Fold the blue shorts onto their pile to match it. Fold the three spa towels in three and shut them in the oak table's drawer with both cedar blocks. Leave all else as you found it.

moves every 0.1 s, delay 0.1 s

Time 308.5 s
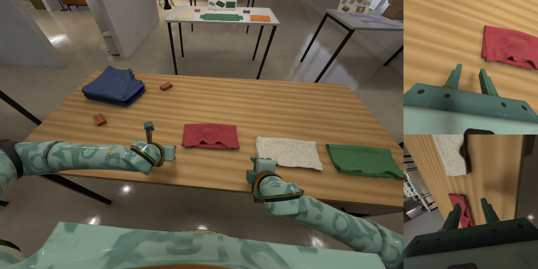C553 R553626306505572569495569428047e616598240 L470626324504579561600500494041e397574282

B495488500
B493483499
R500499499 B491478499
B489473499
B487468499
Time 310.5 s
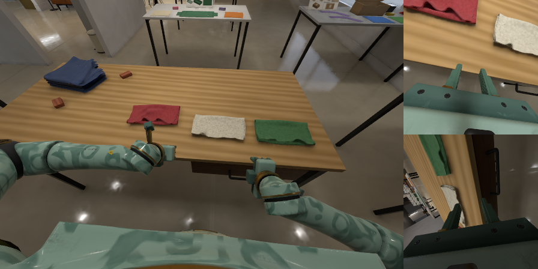C553 R553625306505572569495569428047e615598240 L470626324504579561600500494041e397574283

B488470499
B490475499
B492480499
B494485499
B496489500
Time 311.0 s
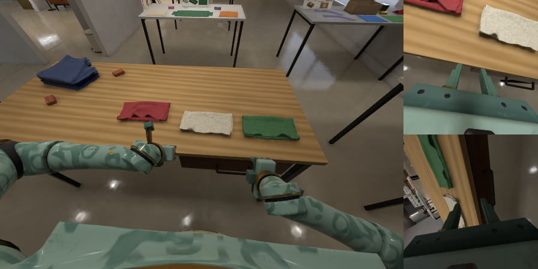C553 R553625306505572569495569428047e615598240 L470626324504579561600500494041e397574283

hold
hold
hold
hold
hold
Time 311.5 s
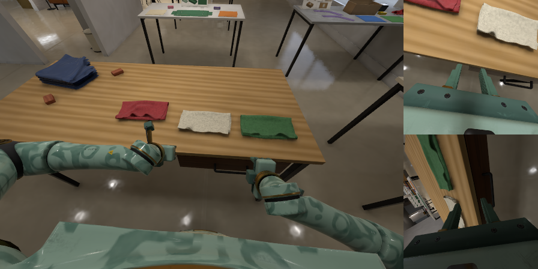C553 R553625306505572569496569428047e616598240 L470626324504579561600500494041e397574282

R499514499503500500497
R497529500505500500500
R496536499506500500497
R496536499507501500494
R496536500507501500500
